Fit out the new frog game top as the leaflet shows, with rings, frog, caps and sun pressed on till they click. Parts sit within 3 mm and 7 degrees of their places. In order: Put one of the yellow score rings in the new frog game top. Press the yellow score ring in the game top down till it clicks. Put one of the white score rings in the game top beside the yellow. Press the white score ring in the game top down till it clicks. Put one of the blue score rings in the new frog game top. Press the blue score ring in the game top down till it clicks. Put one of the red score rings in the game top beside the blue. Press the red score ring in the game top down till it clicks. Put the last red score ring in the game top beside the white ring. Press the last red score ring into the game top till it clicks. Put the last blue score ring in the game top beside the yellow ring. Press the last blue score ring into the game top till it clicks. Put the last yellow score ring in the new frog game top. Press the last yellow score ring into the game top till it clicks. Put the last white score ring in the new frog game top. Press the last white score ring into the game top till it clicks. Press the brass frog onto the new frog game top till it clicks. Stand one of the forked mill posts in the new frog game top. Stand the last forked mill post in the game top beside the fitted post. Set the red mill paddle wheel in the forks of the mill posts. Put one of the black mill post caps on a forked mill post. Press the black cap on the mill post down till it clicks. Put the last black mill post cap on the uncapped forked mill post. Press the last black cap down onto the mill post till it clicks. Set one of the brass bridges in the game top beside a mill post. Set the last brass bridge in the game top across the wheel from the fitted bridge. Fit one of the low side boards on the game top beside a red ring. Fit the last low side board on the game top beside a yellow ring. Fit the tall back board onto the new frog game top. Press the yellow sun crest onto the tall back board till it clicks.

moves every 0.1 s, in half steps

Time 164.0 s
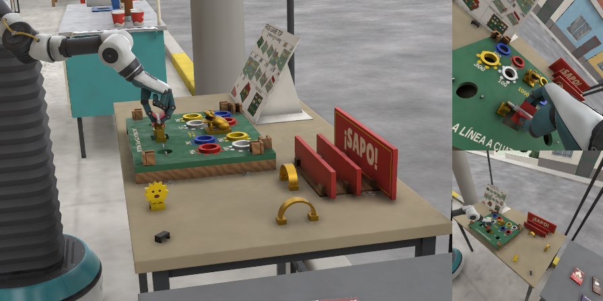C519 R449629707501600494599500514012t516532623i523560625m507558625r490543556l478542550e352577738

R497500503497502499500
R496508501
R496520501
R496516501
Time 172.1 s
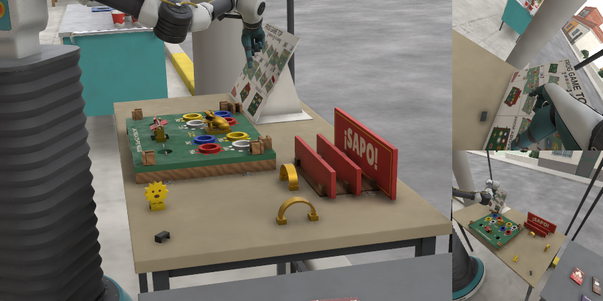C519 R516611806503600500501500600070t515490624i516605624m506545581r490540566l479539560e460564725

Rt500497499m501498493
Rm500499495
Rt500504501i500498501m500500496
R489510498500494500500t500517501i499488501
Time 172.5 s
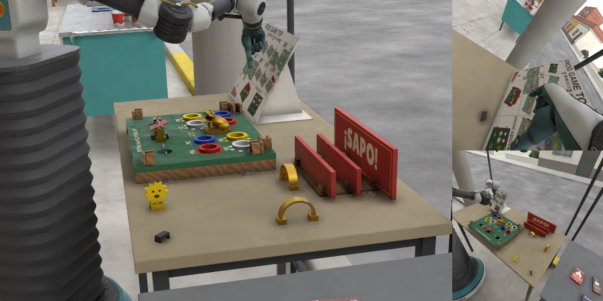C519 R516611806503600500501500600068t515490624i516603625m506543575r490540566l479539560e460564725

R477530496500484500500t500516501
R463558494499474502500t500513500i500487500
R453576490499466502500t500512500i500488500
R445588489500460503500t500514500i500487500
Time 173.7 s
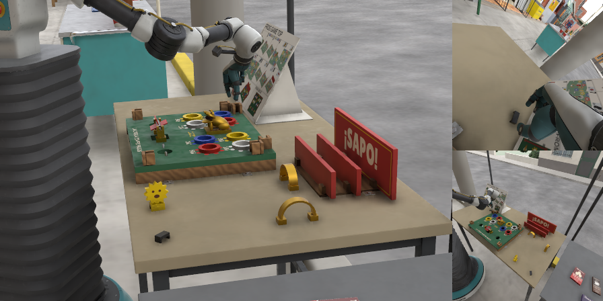C519 R500638803500600500460500591023t515520624i515573625m506543574r490540566l479539560e454577731

hold
Ri500501500
R497504500
R499528502500494497500
R499552502500490497500t500502500i500498500
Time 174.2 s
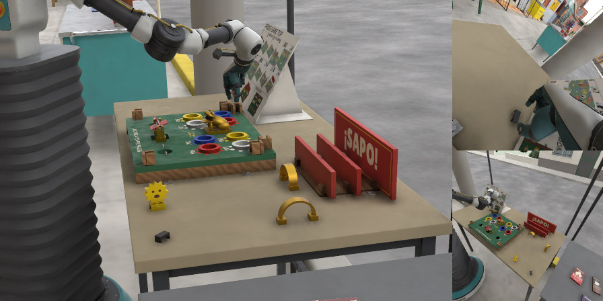C519 R501642804500600500458500591024t515520624i515573625m506543574r490540566l479539560e453578733

R497558503500490500500t500507499i500493499m500500499r500500499l500500499
R496548502t500505500i500495500m500500501r500500501l500499500
R497526500t500504500i500496500m500500501
R497510497t500503500i500497500r500500501l500500501
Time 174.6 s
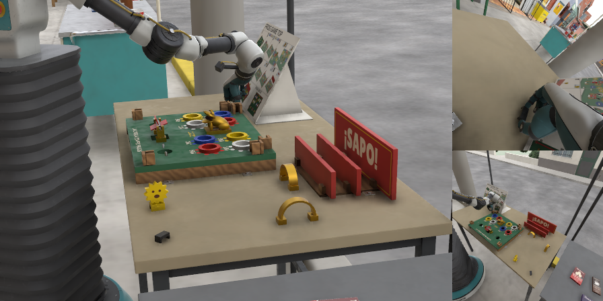C519 R501650804500600500455500589016t515525624i515568625m506543575r490540566l479539560e451581741

Rt500503500i500496500
Rt500499500i500499500
Rt501506499i501494499m500500498r500500498l500500499
R497496500t501513497i502487497m500500497r500500497l501500497
Rt501517495i502484495m500500497r500500497
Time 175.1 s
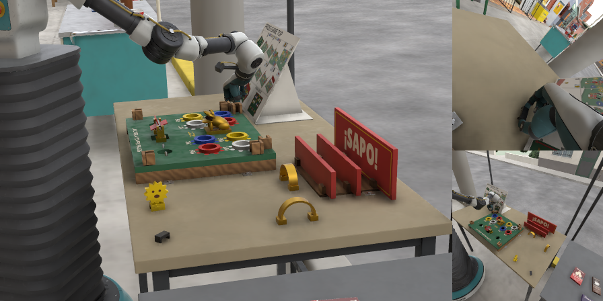C519 R501651804500600500455500589013t515527624i516566625m506543573r490540565l479539559e451581741

Rm500500497r500500497l501501497
Rt502517495i502484495m500500497r500500497l501500497
R496476499m500500497r500500497l500500498
R496450499m500500497r500500497l500500498
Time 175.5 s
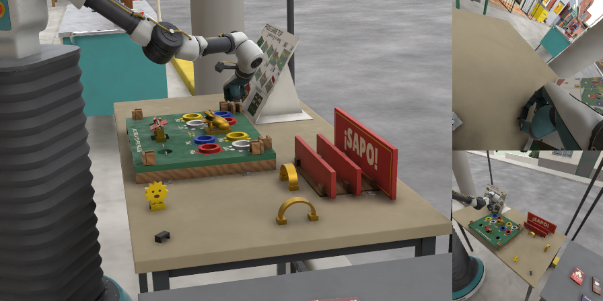C519 R501650804500600500455500589012t515527624i516566625m506543569r490540561l479539555e451581740

R498414499m500500497r500500497l500500498
R497392497
R497378497m500500497r500501498l500501498
R496376499500500500500
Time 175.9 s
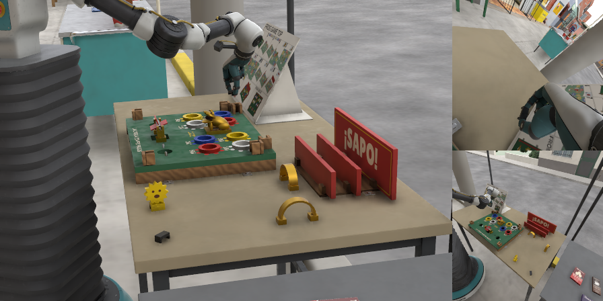C519 R501631804501600500455500589012t515527624i516566625m506544566r490540558l479540553e455574730

R496394502
R497420500m500501498r499501499l500501499
R497454500
R497476500
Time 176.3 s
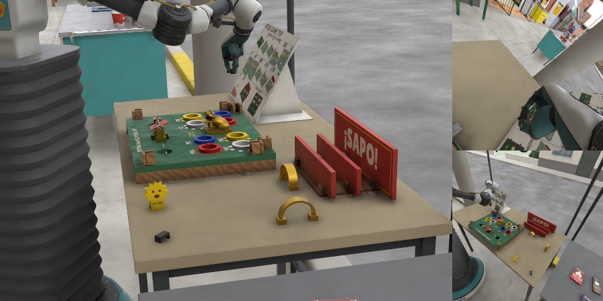C519 R501615804501600500455500589013t515527624i516566625m506544563r490542557l478541552e460565725

R497490500r500501499l500501499
hold
hold
hold
B499500496
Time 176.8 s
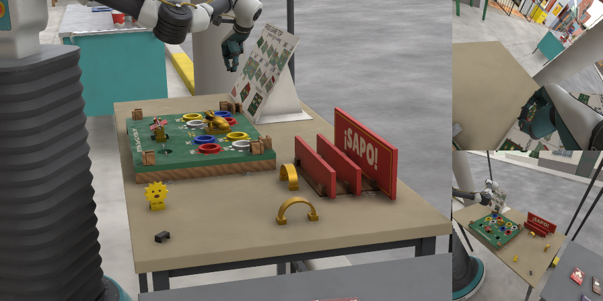C519 R501614804500600500455500589013t515527624i516566625m506545563r490542556l478542551e460565725

B496502487
B491503476
B487505464
B484507453
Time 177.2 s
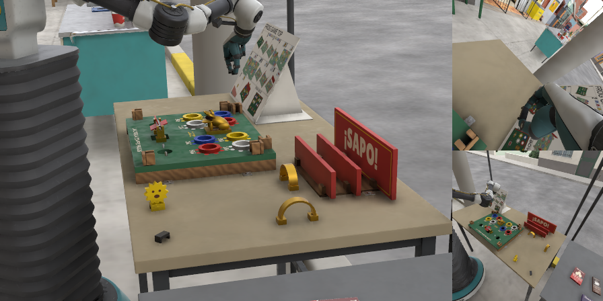C519 R502614792500600500461500592013t515527624i516566625m506545563r490542556l478542551e456565715

B481508444
B477509435
B476510430
B474512423
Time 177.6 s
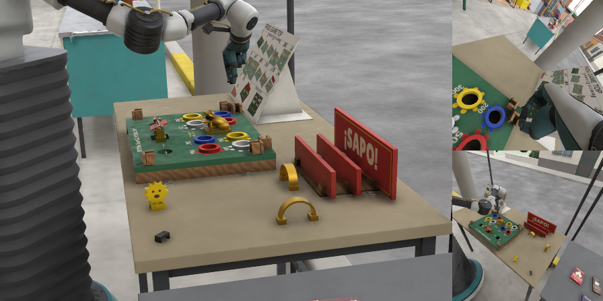C519 R500614754500600500478500598013t515527624i516566625m506545563r490542556l478542551e441565688

B474512421
B473513419
B473512420
B473512421
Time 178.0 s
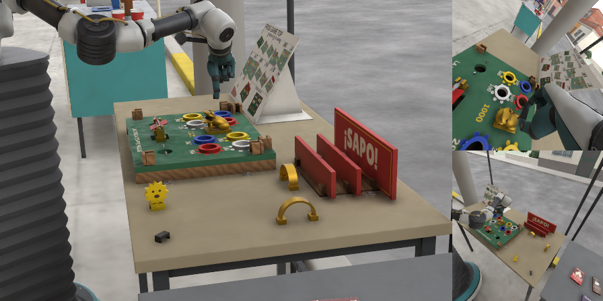C519 R487614709500600500501500600013t515527624i516566625m506545563r490542556l478542551e415565658

B475511426
B477510432
B479509439
B482508449
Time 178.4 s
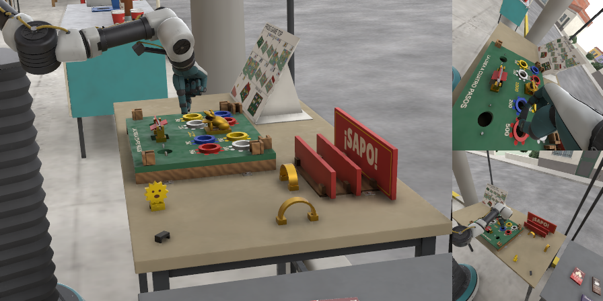C519 R468614673500600500522500598013t515527624i516566625m506545563r490542556l478542551e387565638

B486506459
B490504469
B494502481
hold
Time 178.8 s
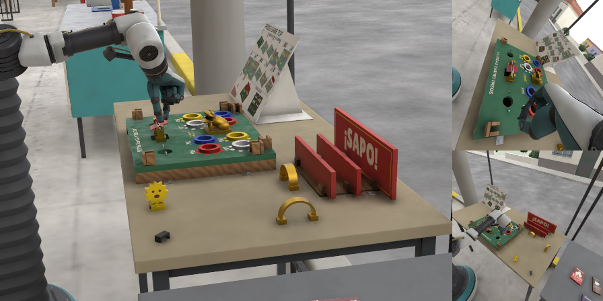C519 R456614657501600500531500595013t515527624i516566625m506545563r490542556l478542551e373565631

hold
hold
hold
hold
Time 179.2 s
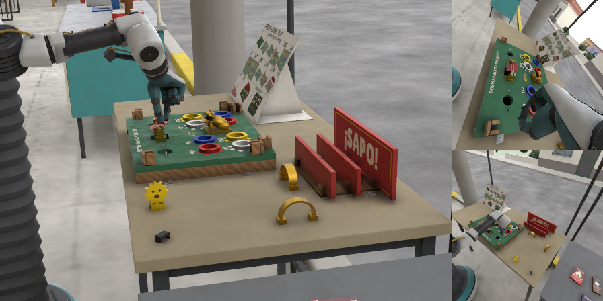C519 R457614657500600500531500595013t515527624i516566625m506545563r490542556l478542551e373565630

hold
R493496518500510500500
R490500539500520500500
R486502561500530500500
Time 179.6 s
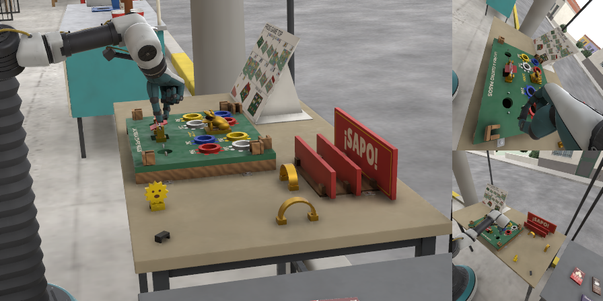C519 R456614660500600500537500593013t515527624i516566625m506545563r490542556l478542551e371565629

R484502573500538500500
R483502581500542500500
R483502583500542500500
R483504585500542500500
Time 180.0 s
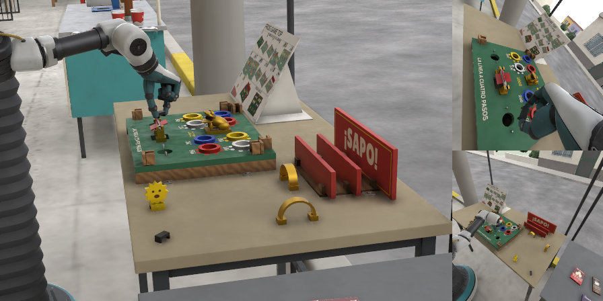C519 R454615675500600499560501580013t515527624i516566625m506545563r490542556l478542551e366568628

R483504585500542500500
R483502583500544500500
R485502583500544498500
R485502581500544498500
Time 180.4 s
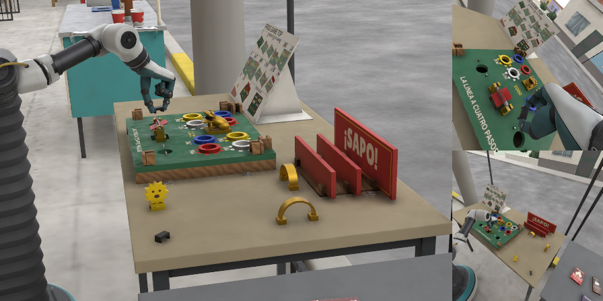C519 R451616691500600500580500560013t515527624i516566625m506545563r490542556l478542551e362587642

R485504583500542500500
R485504583500542500500
R485506581498542500500
R485514575498540500500
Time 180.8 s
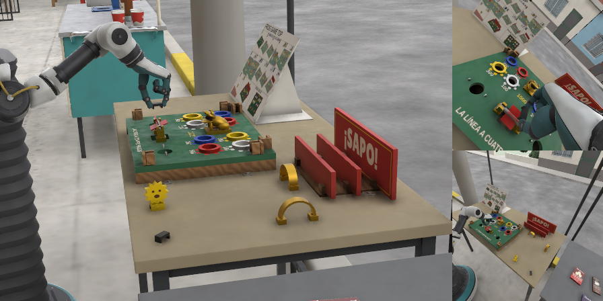C519 R448618707500600501594500535013t515527624i516566625m506545563r490542556l478542551e359605672

R486522565498534500500
R488532541498522500500
R493534518
R496526504
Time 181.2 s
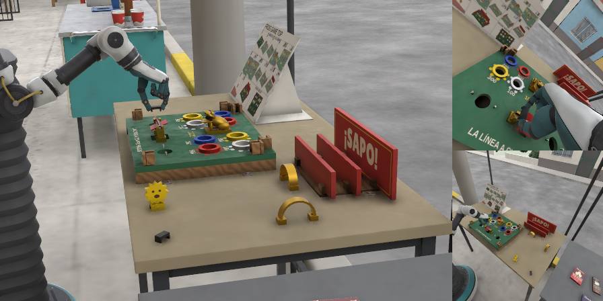C519 R446624716499600500598501518013t515527624i516566625m506545563r490542556l478542551e354609691

R500512500
R500502502500500498500
hold
hold
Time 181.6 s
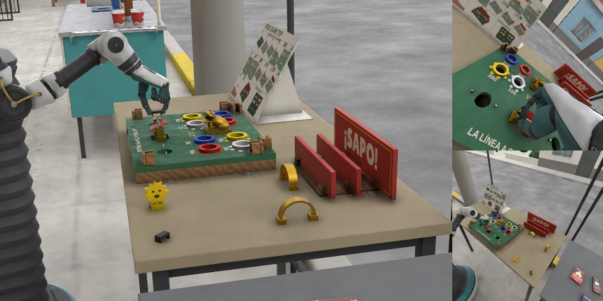C519 R446626716500600500598500518013t515527624i516566625m506545563r490542556l478542551e353609692

hold
R498496500
hold
hold
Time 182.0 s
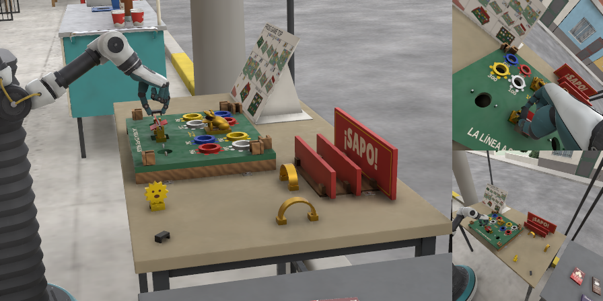C519 R446626716500600500598500518013t515527624i516566625m506545563r490542556l478542551e353609691

R498496500
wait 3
R500504502498500500500
R502510502498502500500
R502514502498502500500
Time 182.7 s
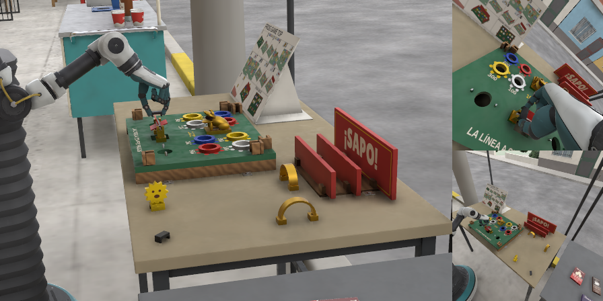C519 R446627716500600499598500518013t515527624i516566625m506545563r490542556l478542551e353609692

R500514502
R498512500
R498506500
hold
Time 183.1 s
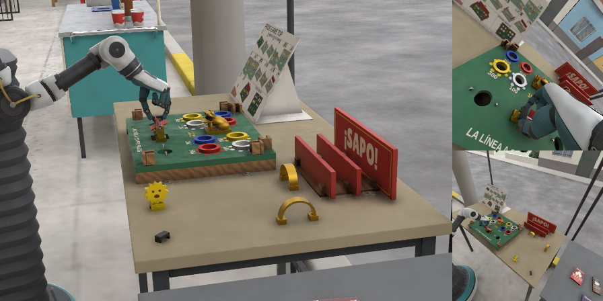C519 R447629716500600499598501517013t515527624i516566625m506545563r490542556l478542551e352610692

hold
R498498502
hold
hold
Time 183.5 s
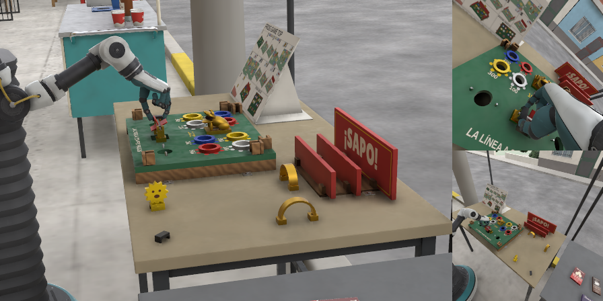C519 R447630716500600499598500517013t515527624i516566625m506545563r490542556l478542551e352610692

hold
hold
R498498502
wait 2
R498500502t502508498i501492498
R498498502t500499500i500499500
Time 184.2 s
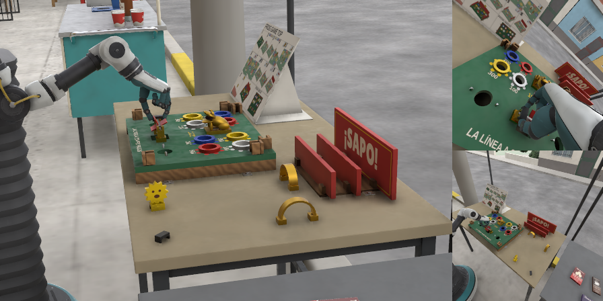C519 R447630716500600499598500517013t516527624i516566625m506545563r490542556l478542551e352610692

R498486502500498500500t500498500i500502500
R498474504502498500500t499502500i499498500m500499511r500498510l501497509
R500472504t500510498i501491498m500499510r500498508l501497507
R500482502t501516496i502485496m500500504r500500503l501499503
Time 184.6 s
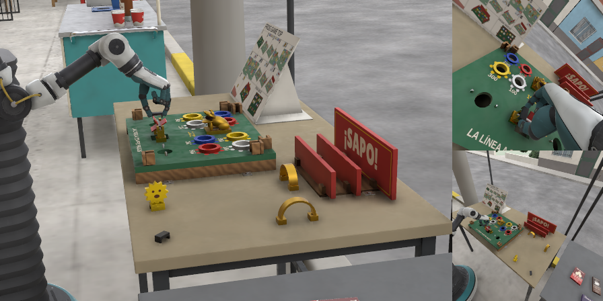C519 R447627716500600500598500518014t515526624i515567625m507543571r490540563l479539557e353609692

R498490502t502517496i503483495m500500497r500500497l501501498
Rr500500497
R498496502i502483495m500500497r500500497l500500498
Rm500500497l500500498
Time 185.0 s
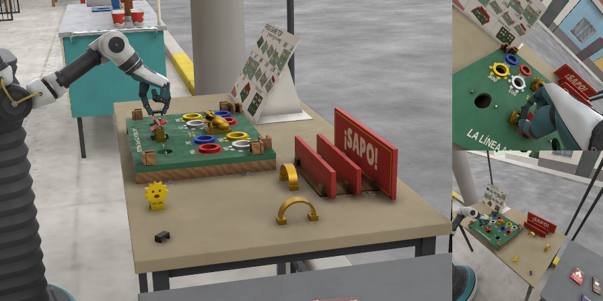C519 R447626717500600500598500518012t515527624i516566625m507543568r490541560l479540555e353609692

Rm500500497r500501497l500500498
hold
Rt501517495m500501498r500501498l500501498
R498498500
R496508500
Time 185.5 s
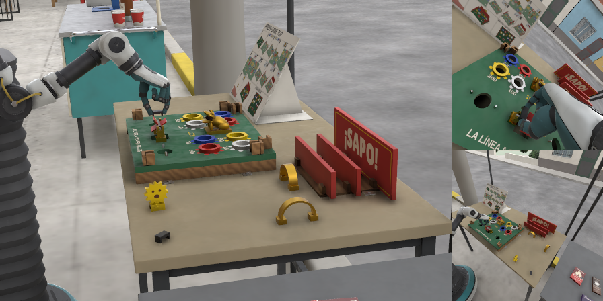C519 R447626716500600500598500518013t515527624i515566625m507544564r490542557l478541552e353609692

R494522500m500501499r499501499l500501499
R494528500
R494526500
R494516500
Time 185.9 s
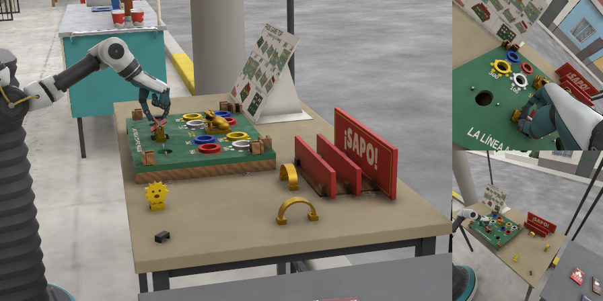C519 R446630716501600500598499518013t515528624i515566625m507545563r489543556l478542551e351610691

hold
hold
hold
R498506502
R498502502500500500500t502511497i502487496
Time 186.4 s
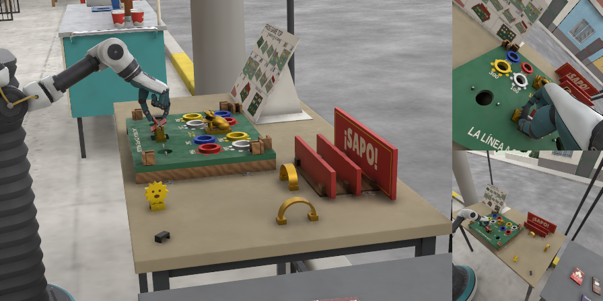C519 R446630716501600500598499518013t515528624i515566625m507545563r489543556l478542551e351610691

R498500502t501504499i501496499
R498500502t500499500i500501500
Rt500497500i500503500
R498496502t500495500i500505500
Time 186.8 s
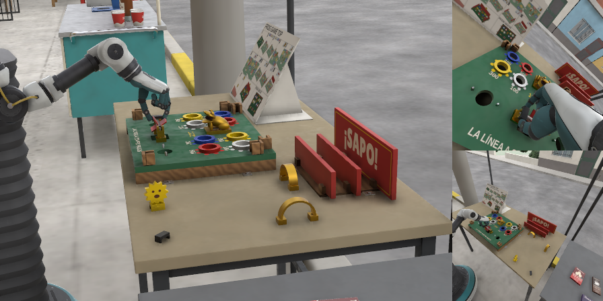C519 R446630716501600500598499518016t515526624i515568625m507545563r489543556l478542551e350610691

R500482502t500495500i500505500m500499505r500499502l500498504
R502468504500500502500t500505500i500495500m499498511r501498510l501497509
R502470504t500511500i500489500
R500484502t500511500i501488500m500500506
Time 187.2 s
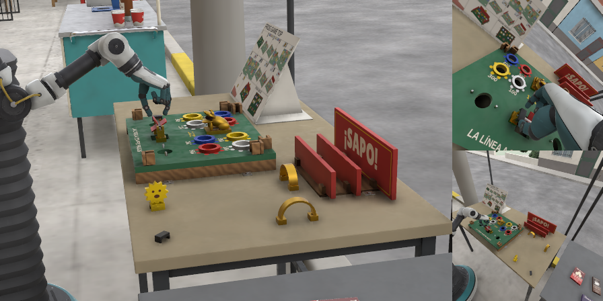C519 R447626717500600500598500518012t515528624i515567625m506543572r490540564l479539558e353609692

R500494500t500505500i500494500
Rt500503499i500495498m500501500r499500500l500500499
R498496502t500502500i500496500l501500500
Rl501500500
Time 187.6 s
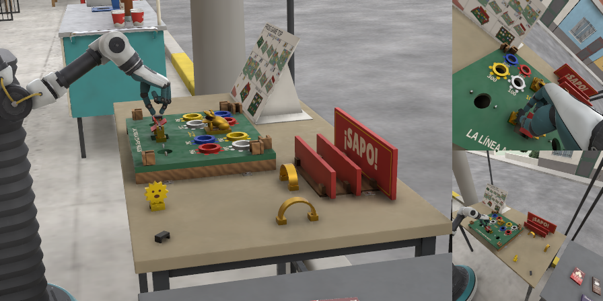C519 R447626716500600500598500518002t515534624i516558625m506544574r490540566l479539559e353609692

Rt500502501i500499501m500500501l500500501
Rt500501500i500497499l500501500
Rt501508498i502491497m500500498r500500498l500500498
Rt500501500i500501500m500499500r501500500l501500500
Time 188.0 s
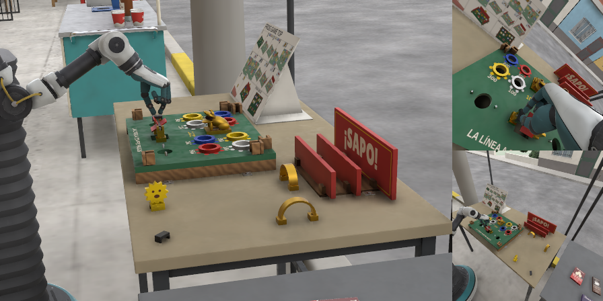C519 R447626717500600500598500518000t515537624i517554624m506544574r490541565l479539559e353609692

Ri499503501m500500501l500500501
Rm500500501r500500501l500500501
hold
hold
R496508500
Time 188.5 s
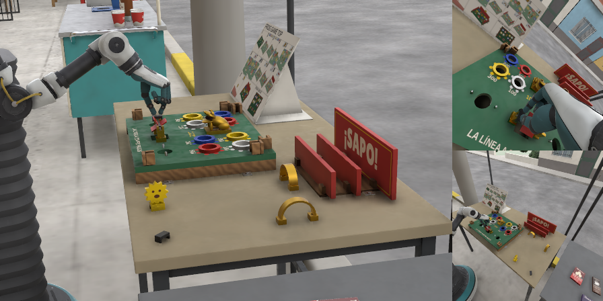C519 R447626717500600500598500518000t515537624i516556625m506544574r490540566l479539560e353609692

R496520500
R494528498
R492536498498498502500
R492536498i500501500
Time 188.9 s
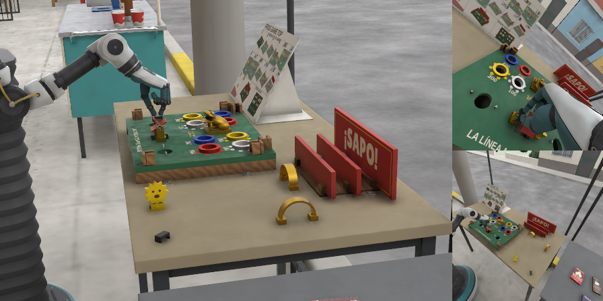C519 R447627717502600501598498518000t515537624i516557625m506544574r490540566l479539560e352609691

hold
hold
Rt500502499i501497499
Rt500508498i501491498m500500498r500500498l500500498
R496518498t500506498i501494498
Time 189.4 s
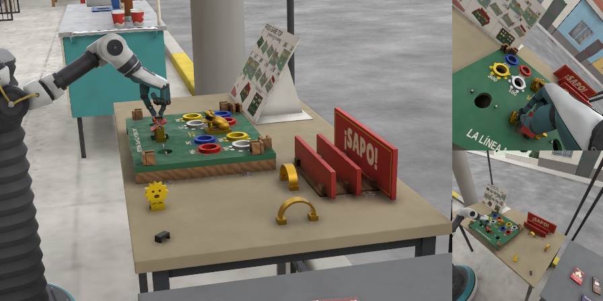C519 R447627716502600501598498519000t516537624i516557625m506544574r490540565l478539559e352609691

R496490500t500497500i500503500m500500499r500500499l501500499
R496462500498500504500t499482502i499514501m500500501r500500502l501500501
R498438502t500479502i499518501m500500502
R498442504t500485501l500500501
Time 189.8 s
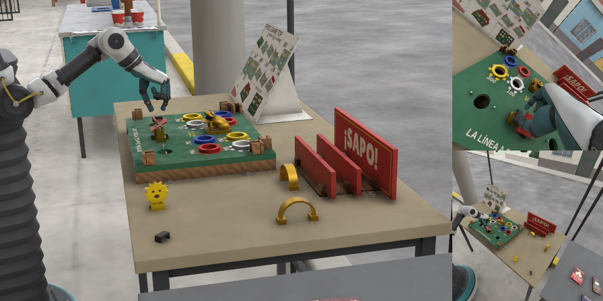C519 R447621716500600500598500519014t515527624i516567626m506544574r490540566l479539559e355609691

R498466504t500493500
R498484502
hold
hold
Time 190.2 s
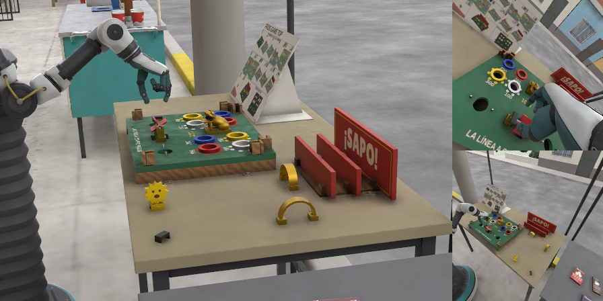C519 R447617716500600500598500519024t515520624i516573625m506544574r490540566l479539559e357608692

hold
hold
R498498502 B500496498
B500488493
